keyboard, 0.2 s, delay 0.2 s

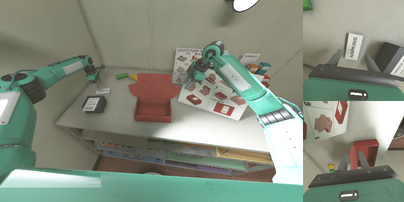R 205 374 470, -27 95 14, -3 13 -99, 34. L -424 524 649, 9 100 2, 15 0 -99, 75. Base. Head 3 47. Camera 598, 0 74 67, 100 0 0

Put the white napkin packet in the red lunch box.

L> x1
